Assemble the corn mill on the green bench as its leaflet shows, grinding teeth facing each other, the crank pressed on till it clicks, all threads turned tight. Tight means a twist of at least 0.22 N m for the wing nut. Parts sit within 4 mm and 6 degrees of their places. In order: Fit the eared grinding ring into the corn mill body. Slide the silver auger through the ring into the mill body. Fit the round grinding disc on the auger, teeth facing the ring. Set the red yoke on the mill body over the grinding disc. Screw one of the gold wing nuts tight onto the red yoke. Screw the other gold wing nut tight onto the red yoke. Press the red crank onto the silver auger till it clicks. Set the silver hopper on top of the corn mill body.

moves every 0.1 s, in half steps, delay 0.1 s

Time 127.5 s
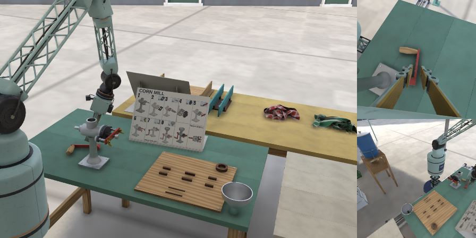C526 R396743677465593492503510600029e412550659

R486534497
R492524497
R493520498
hold
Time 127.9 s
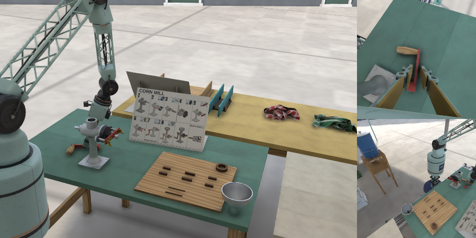C526 R394751677465593491503510599029e412556664

hold
hold
R500500500500500500472
hold
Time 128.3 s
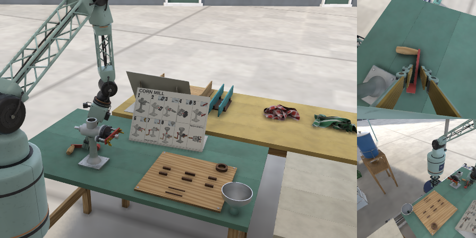C526 R393753677465593492503510599029e412557665

hold
hold
hold
hold
